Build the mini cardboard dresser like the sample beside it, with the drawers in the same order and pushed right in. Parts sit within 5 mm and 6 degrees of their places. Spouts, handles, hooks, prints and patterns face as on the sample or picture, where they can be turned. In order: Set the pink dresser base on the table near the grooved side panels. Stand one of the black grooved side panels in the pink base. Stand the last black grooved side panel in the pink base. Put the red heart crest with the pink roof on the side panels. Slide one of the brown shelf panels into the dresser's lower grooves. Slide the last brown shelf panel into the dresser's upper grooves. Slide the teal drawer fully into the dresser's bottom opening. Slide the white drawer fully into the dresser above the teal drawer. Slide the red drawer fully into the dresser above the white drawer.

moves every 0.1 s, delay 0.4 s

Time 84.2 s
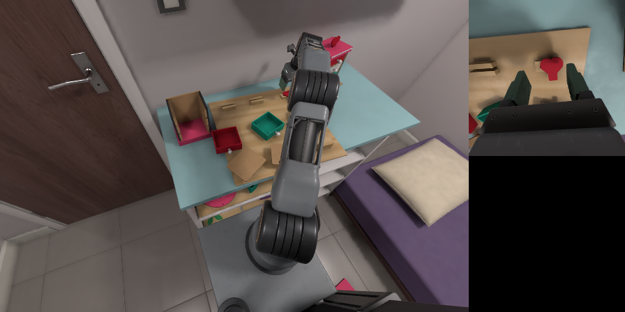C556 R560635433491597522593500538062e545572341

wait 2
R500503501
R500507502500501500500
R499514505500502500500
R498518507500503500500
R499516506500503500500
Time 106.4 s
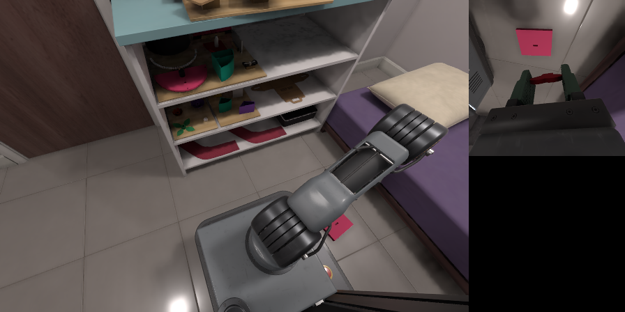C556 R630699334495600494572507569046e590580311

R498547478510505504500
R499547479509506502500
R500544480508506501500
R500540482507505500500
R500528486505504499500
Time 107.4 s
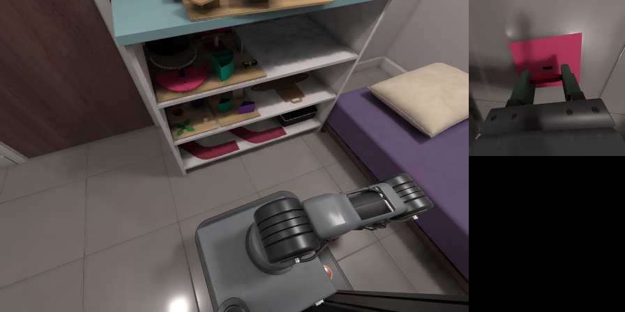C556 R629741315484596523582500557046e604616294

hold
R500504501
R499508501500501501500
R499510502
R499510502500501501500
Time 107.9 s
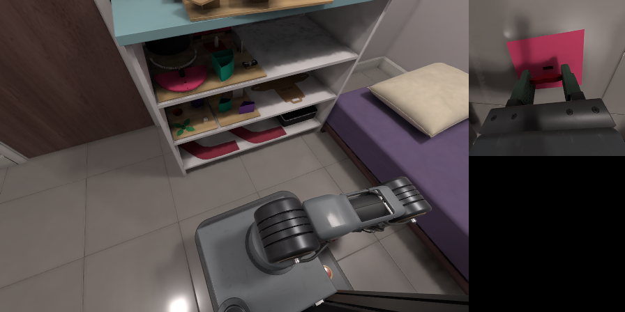C556 R629742314484596523582500557046e604617294

R499507502
R498505501
R499502502501500500500
R499502502503500501500
R500502500507500505500
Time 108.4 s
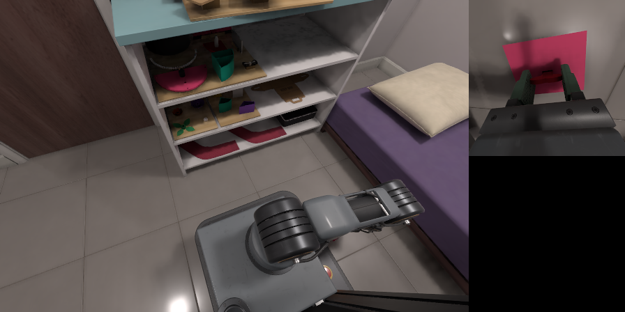C556 R628747315483596524583501556046e603622294

R501502498512500508500
R501503497514500509500
R501504497513500508500
R501503497508500505500
hold
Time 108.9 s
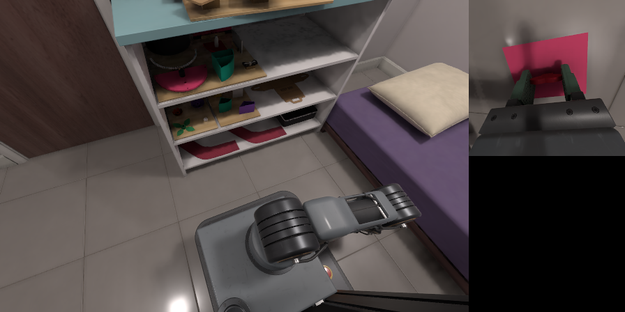C556 R629748315475590535583501556046e603626291

hold
hold
R500502501
R500503501
R500504500
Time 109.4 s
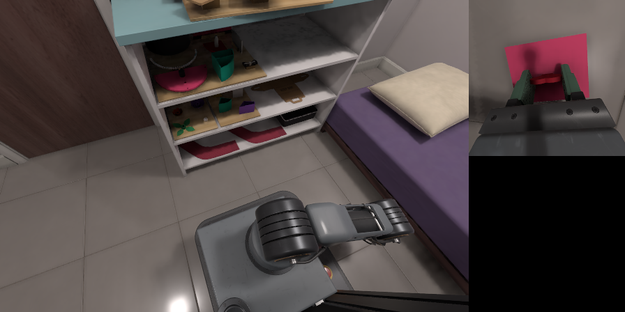C556 R629749314470585544583500556046e602633286

R500504500
hold
hold
R500502500
R500500500500500500490
hold
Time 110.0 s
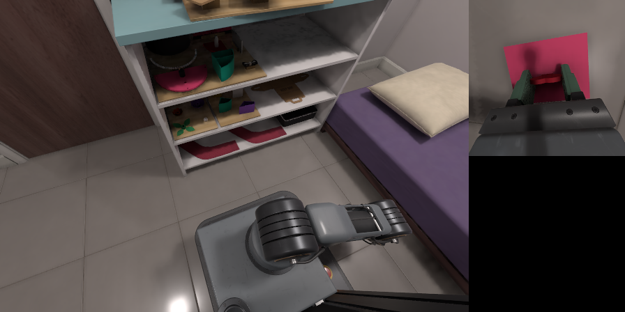C556 R629749315470585544583500556046e602634286

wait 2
R500500501
R500500501500501500500
R500499501499502501500
R497497502498505503500
R493495503497508506500
R490494504496510508500
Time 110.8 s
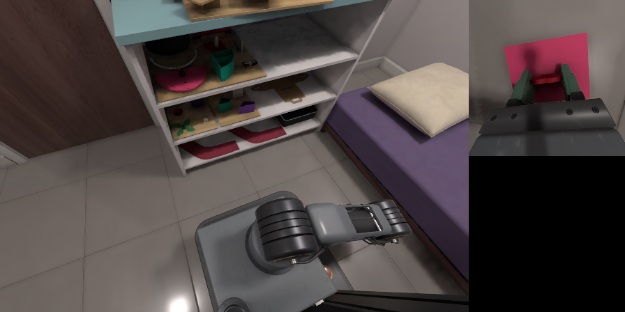C556 R629749315470584544583500556046e602634286

R488494505495510510500
R487494506495510510500
R488494506496510510500
R487494507497511511500
R488494508497511511500
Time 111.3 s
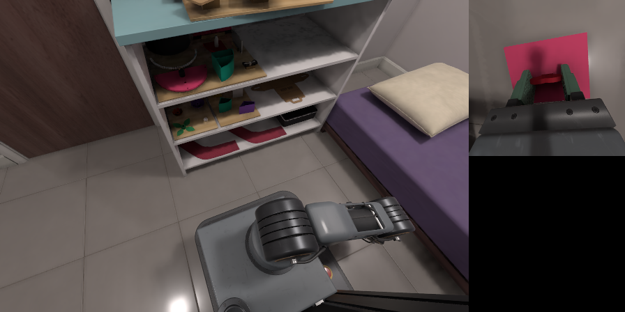C556 R625747317467584543589514543046e603630287

R488495509497510510500
R488495510498510510500
R487495511498511511500
R488495511499511511500
R490496511499510510500
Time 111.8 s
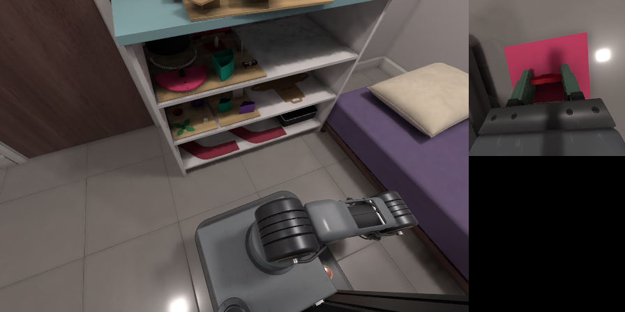C556 R619744320460580545592531525046e603628290

R491497510500509509500
R494498507500506506500
R496499504500503504500
hold
hold
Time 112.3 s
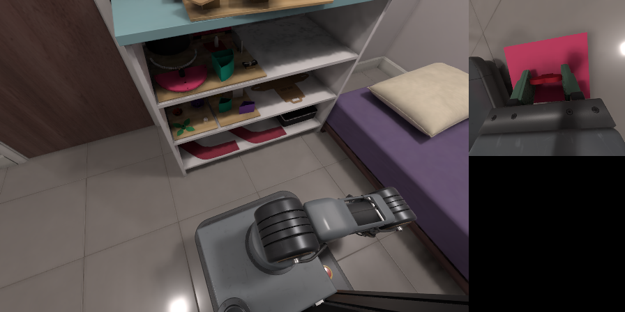C556 R613742326455573551587550506046e602628292

hold
R500499500500501500500
R499499502500502501500
R498498506500505504500
R496498511500508507500
R495497515501511509500
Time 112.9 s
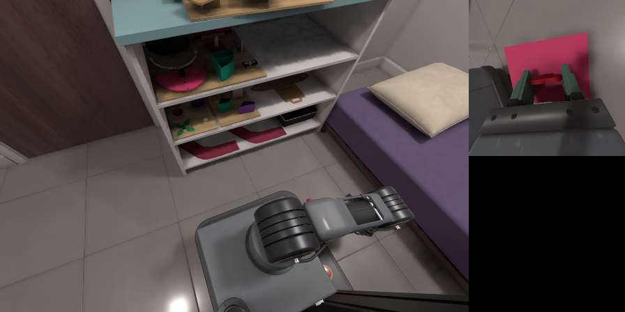C556 R612742327453571552585553503046e602628292

R495497517502514511500
R496497518502515512500
R497497519503515512500
R498497520504515511500
R500497520504515511500
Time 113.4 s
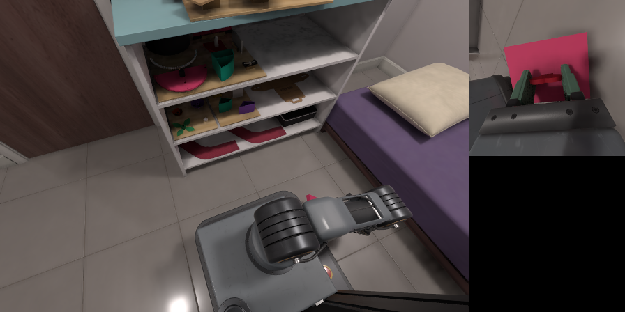C556 R610741332454566559578562492046e601630294

R501498520505515511500
R503498519505515511500
R505496518506515511500
R506493518507515510500
R507490518507515509500
